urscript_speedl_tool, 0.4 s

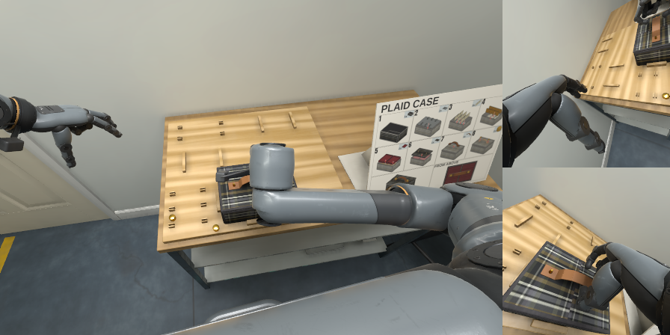R 19 515 336, 1 100 1, 0 -1 100, 21, tips 17 20 108, 26 72 109, 6 44 74, -13 40 66. L -378 436 368, 0 100 1, -58 1 -82, 96, tips 17 12 122, 29 -106 123, 6 -107 125, -13 -40 67. Base. Head -13 55. Camera 650, 0 82 57, 100 0 0

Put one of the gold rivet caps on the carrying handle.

speedl(in_tool([-0.079, 0.054, -0.090, 0.00, 0.00, -0.44]), a=5) # right
rq_move(198) # right
set_thumb([0.000, 0.000, 0.000]) # right
set_index([0.000, 0.000, 0.000]) # right
set_middle([0.000, 0.000, 0.000]) # right
set_ring([0.000, 0.000, 0.000]) # right
speedl(in_tool([0.143, -0.005, 0.055, 0.00, 0.00, 0.56]), a=5) # left
rq_move(81) # left
set_thumb([0.000, -0.045, 0.004]) # left
set_index([-0.006, 0.045, 0.004]) # left
set_middle([0.000, 0.041, 0.001]) # left
set_ring([0.000, 0.000, 0.000]) # left
set_base([0.000, 0.000, 0.000])
set_head([0.00, 0.00])
